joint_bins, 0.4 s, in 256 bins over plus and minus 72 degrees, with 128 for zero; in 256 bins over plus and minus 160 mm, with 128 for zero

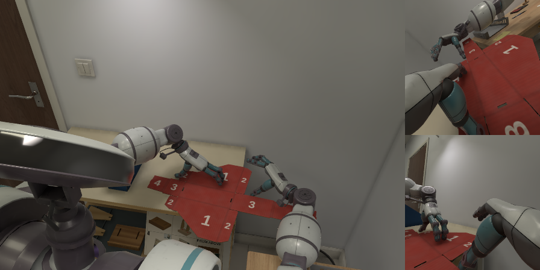R joints 43 21 -11 62 107 -54 -56, 833 -170 898, 19 78 -59, 71 30 63, 119, tips 21 -14 152, 30 130 154, 6 130 154. L joints 72 24 -69 56 103 -63 -71, 793 59 832, -3 -8 -100, -5 100 -8, 119, tips 25 43 131, 30 -160 130, 6 -160 131. Torso joints 542. Base. Camera -171 -313 1913, 74 27 -62, 34 -94 0

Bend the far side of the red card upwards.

103 139 128 164 121 144 154 255 128 128 128 128 128 128 128 128 128 132 129 125 129 122 127 131 255 126 129 127 128 128 128 128 128 128 128 128 128 128
